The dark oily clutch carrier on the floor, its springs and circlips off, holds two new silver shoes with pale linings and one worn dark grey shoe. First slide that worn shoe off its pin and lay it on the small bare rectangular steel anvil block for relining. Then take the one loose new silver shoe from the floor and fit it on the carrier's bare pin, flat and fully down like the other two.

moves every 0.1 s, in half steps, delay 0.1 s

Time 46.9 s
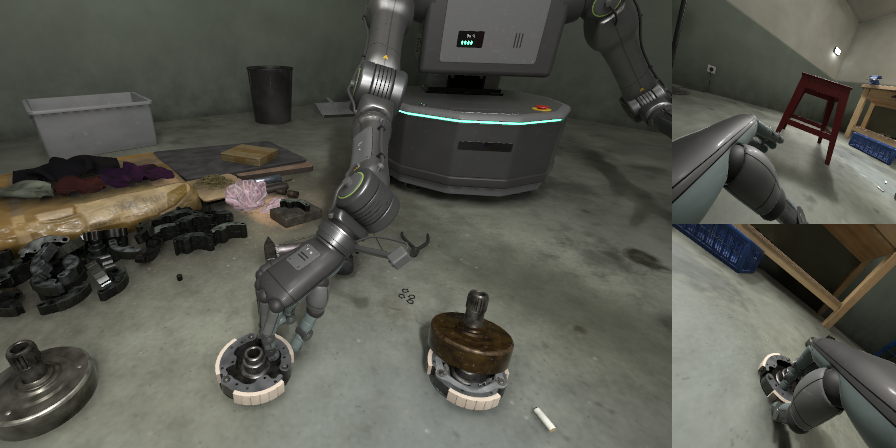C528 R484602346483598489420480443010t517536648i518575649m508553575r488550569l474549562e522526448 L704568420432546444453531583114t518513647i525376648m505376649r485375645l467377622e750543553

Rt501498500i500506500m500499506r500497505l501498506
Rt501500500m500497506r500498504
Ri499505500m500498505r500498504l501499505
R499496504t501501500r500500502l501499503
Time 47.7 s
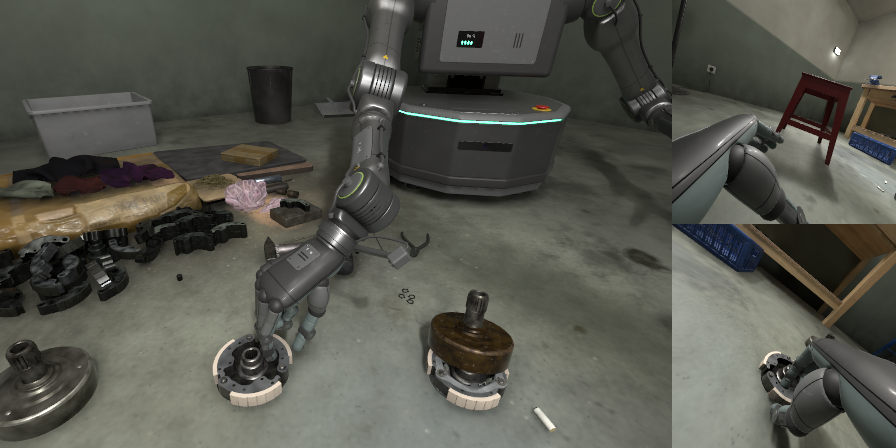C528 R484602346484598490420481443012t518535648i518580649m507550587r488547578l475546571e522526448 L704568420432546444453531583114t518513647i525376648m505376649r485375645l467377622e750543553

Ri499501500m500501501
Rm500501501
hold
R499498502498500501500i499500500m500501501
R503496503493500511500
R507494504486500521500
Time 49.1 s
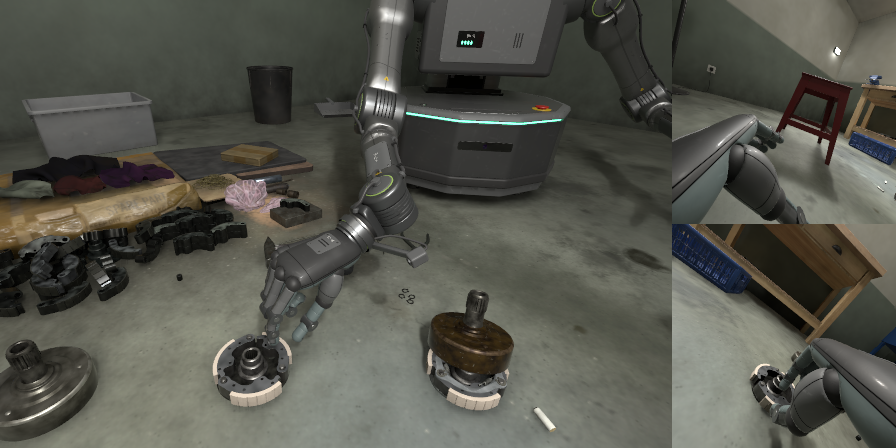C528 R485593347466591478425460447011t518535648i518577649m508552588r488548579l475546571e525541458 L704568420432546444453531583114t518513647i525376648m505376649r485375645l467377622e750543553

R566438517483530477500
R575444522482534473500
R578450525483536471500
R582452528483536469500
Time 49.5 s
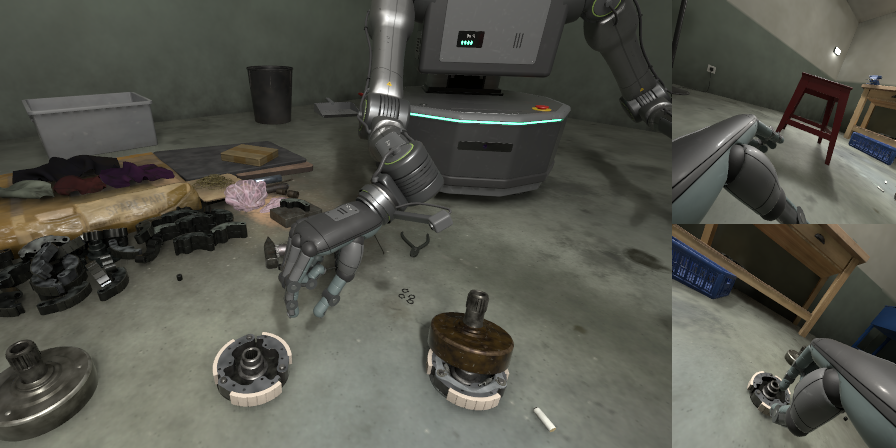C528 R495583349474593475414466463011t518535648i518577649m508552588r488548579l475546571e530543460 L704568420432546444453531583114t518513647i525376648m505376649r485375645l467377622e750543553

R583450530485536469500
R585448531485536469500
R584446533487536470500
R584446535488534468500
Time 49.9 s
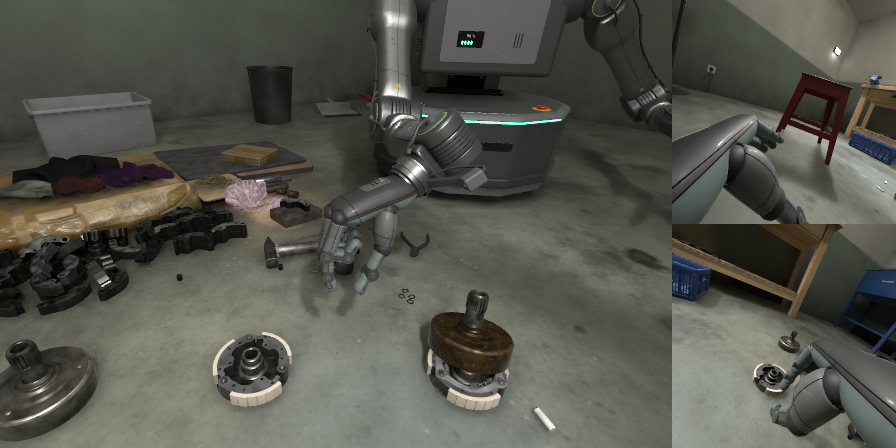C528 R509575354485594470404479484011t518535648i518577649m508552588r488548579l475546571e537544460 L704568420432546444453531583114t518513647i525376648m505376649r485375645l467377622e750543553

R578450535491532471500
R570456531493528473500
R555464525495522480500
R540472519496516484500
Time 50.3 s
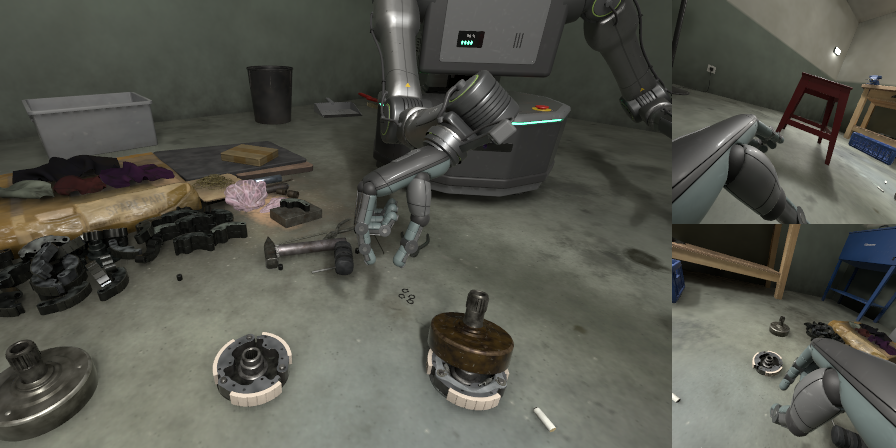C528 R522567359494594467400494502011t518535648i518577649m508552588r488548579l475546571e543543459 L704568420432546444453531583114t518513647i525376648m505376649r485375645l467377622e750543553

R524484512499510489500
R511492507
hold
hold
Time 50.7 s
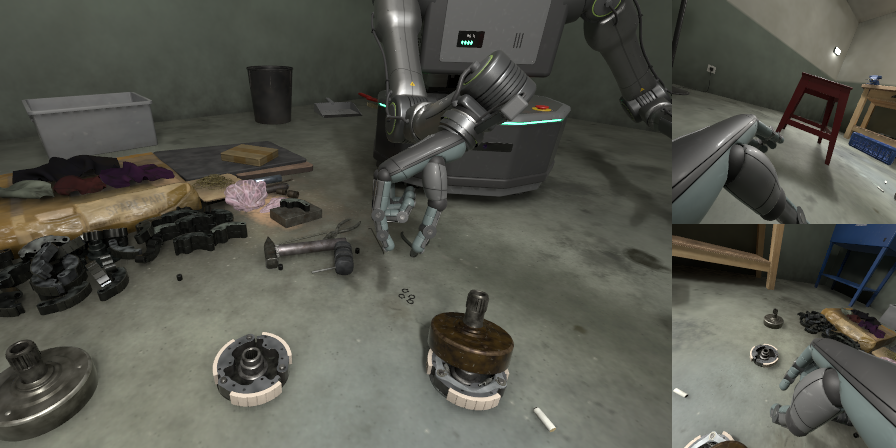C528 R526565361498594466400500507011t518535648i518577649m508552588r488548579l475546571e544542459 L704568420432546444453531583114t518513647i525376648m505376649r485375645l467377622e750543553

R500498500
hold
hold
hold
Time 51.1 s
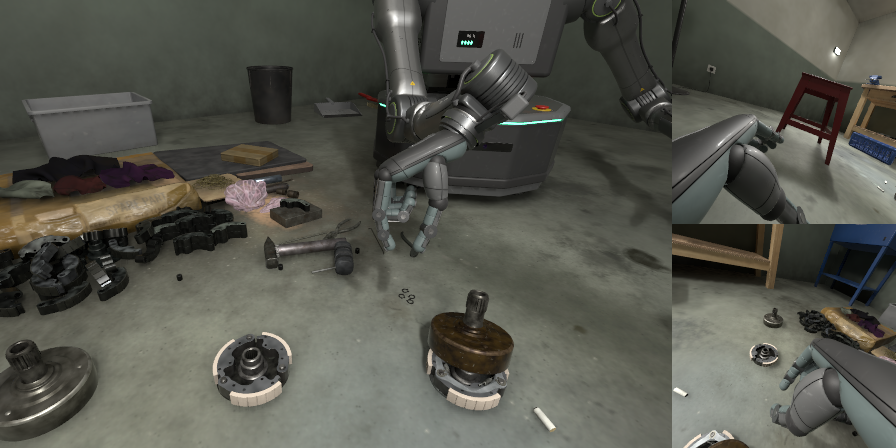C528 R526565361498594466400500507011t518535648i518577649m508552588r488548579l475546571e544542458 L704568420432546444453531583114t518513647i525376648m505376649r485375645l467377622e750543553

hold
hold
hold
hold
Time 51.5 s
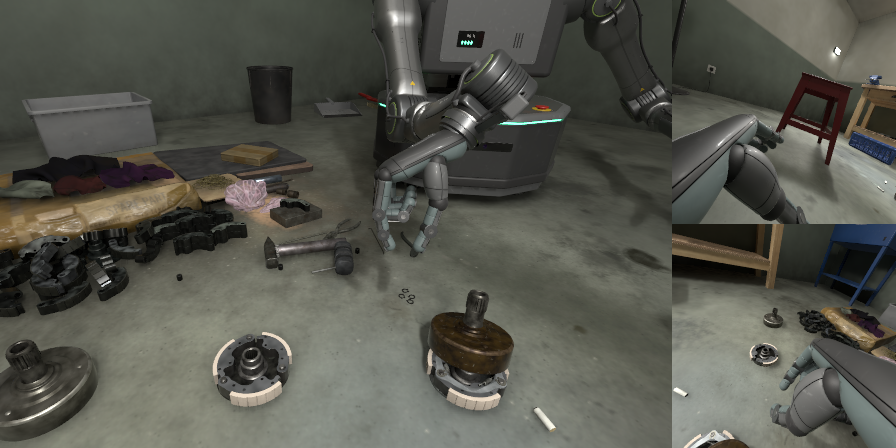C528 R526565361498594466400500507011t518535648i518577649m508552588r488548579l475546571e544542458 L704568420432546444453531583114t518513647i525376648m505376649r485375645l467377622e750543553

done
